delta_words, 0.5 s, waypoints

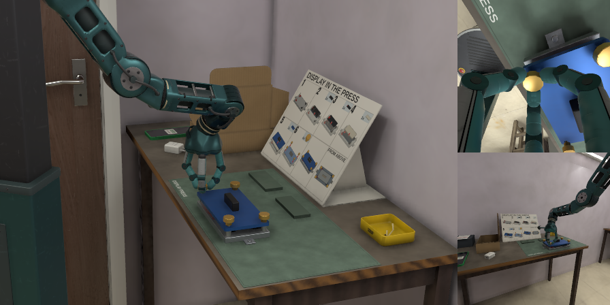R -51 671 1615, 0 100 -2, 84 -1 -55, 19, tips 0 -19 151, 15 9 151, -15 9 152. Base. Camera 731, 1 34 94, 100 -2 0

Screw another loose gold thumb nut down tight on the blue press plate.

R left 2 up 1 near 1 cw 70 close 15t500514493i484491491m517488489
